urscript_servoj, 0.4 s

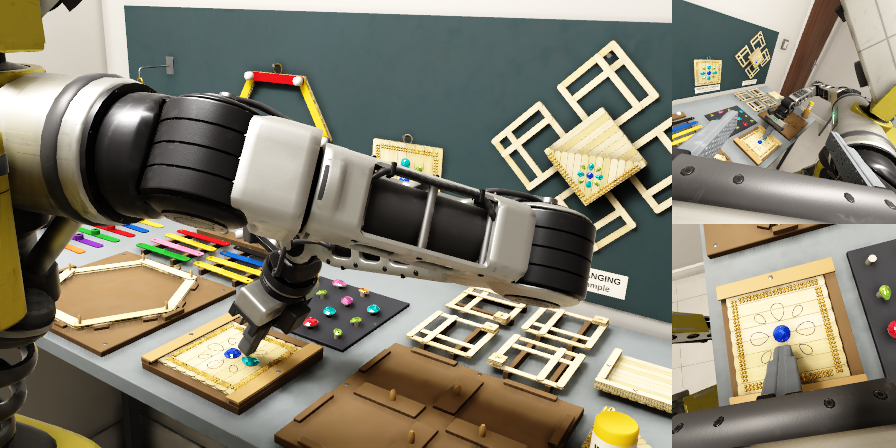R joints 58 60 -88 131 -117 51 -4, 313 -103 844, 12 49 -86, 97 -23 0, 0. L joints 10 51 62 134 -37 92 0, 208 249 1233, 30 -93 -22, -94 -33 12, 110. Torso joints 411. Base. Camera -388 -503 1288, 88 35 -32, 37 -93 2
servoj([1.0136, 1.0522, -1.5441, 2.2935, -2.0500, 0.8893, -0.0724]) # right
rq_move(255) # right
servoj([0.1795, 0.8940, 1.0744, 2.3365, -0.6430, 1.5973, 0.0038]) # left
rq_move(0) # left
set_torso([0.411])
set_base([0.000, 0.000, 0.0000])

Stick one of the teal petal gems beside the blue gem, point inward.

servoj([0.9921, 1.0428, -1.5536, 2.2711, -2.0706, 0.8709, -0.0796]) # right
servoj([0.1792, 0.8944, 1.0715, 2.3353, -0.6449, 1.5968, 0.0019]) # left
